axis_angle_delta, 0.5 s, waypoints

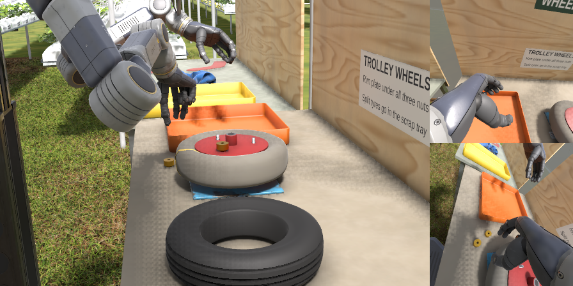R 315 35 137, 0 1 -100, 49 87 1, 46, tips 15 16 124, 24 77 125, 7 78 125, -10 41 62, -22 39 56. L 462 295 240, 23 -64 -73, -96 -27 -6, 63, tips 15 -8 124, 21 -86 125, 4 -86 125, -12 -87 122, -28 -89 109. Base. Camera 286 -1257 457, 9 95 -29, 99 -11 -3

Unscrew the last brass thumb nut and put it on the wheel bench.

right position: 7.2 -10.7 0.6; rotation: -0.01 0.01 -1.00 41.0; gripper: 4.6; thumb: 0.0 0.0 0.0; index: 0.0 0.1 0.0; middle: 0.0 0.0 0.0; ring: 0.0 0.0 0.3; little: 0.1 0.0 0.3
left position: 0.0 -0.1 0.0; rotation: 0.92 0.36 0.18 0.1; gripper: 6.4; thumb: 0.0 0.0 0.0; index: 0.0 0.0 0.0; middle: 0.0 0.0 0.0; little: 0.0 0.0 0.0
base: 0.0 0.0 0.0
